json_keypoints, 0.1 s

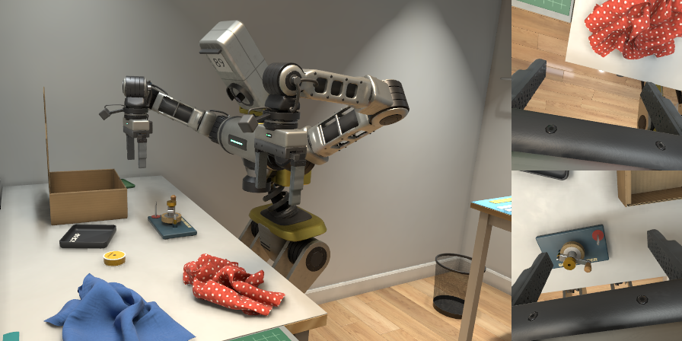R 393 -93 197, 0 0 -100, 0 -100 0, 110. L 280 485 249, 0 0 -100, 0 -100 0, 110. Base. Camera 736 1172 477, -50 -84 -23, -86 50 5
{"right": {"points": [392.6, -93.5, 316.9, 392.6, -28.4, 196.9, 392.6, -158.4, 196.8]}, "left": {"points": [279.6, 485.2, 368.7, 279.8, 420.3, 248.7, 279.7, 550.3, 248.8]}, "base": [0.0, 0.0, 0.000]}

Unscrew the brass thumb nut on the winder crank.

{"right": {"points": [390.5, -91.1, 314.9, 395.4, -28.8, 194.9, 385.6, -153.4, 194.8]}, "left": {"points": [279.7, 485.3, 368.6, 279.8, 420.3, 248.6, 279.7, 550.3, 248.6]}, "base": [0.1, 0.0, 0.000]}
